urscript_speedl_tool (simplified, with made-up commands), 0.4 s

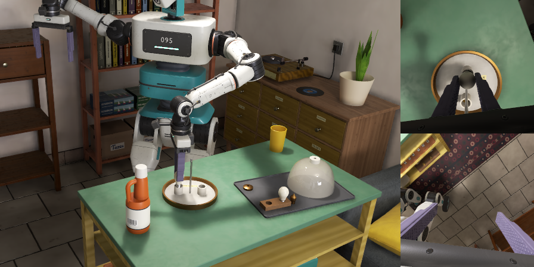R -554 540 1846, 0 100 0, -97 0 23, 128. L -33 833 1458, 0 100 0, -22 0 98, 34. Base. Camera 914, 2 42 91, 100 -5 0

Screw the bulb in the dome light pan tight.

right: speedl(in_tool([0.000, 0.000, 0.000, 0.00, 0.00, 0.00]), a=5)
right: rq_move(0)
left: speedl(in_tool([0.000, -0.002, 0.005, 0.00, 0.01, 1.53]), a=5)
left: rq_move(199)
set_base([0.000, 0.000, 0.000])
